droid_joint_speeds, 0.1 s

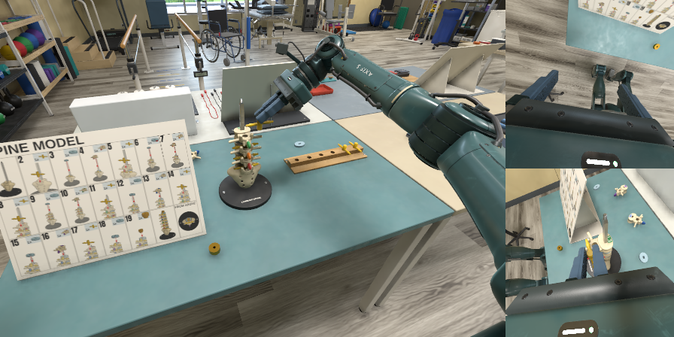R joints 85 37 -68 48 -58 85 -71, 624 -216 266, 10 76 -65, 99 -13 0, 12. L joints 148 60 -117 108 -57 106 -135, 361 298 380, 0 0 -100, 0 -100 0, 110. Torso joints 325. Base. Head -18 38. Camera 111 -27 526, 75 -24 -62, -31 -95 0

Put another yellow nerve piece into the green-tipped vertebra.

[-0.03, -0.17, -0.02, 0.06, -0.06, -0.23, 0.18, 1.00, 0.00, 0.00, 0.00, 0.01, 0.00, 0.00, 0.01, 0.00, 0.000, 0.000, 0.000, 0.00, 0.00, 0.00]
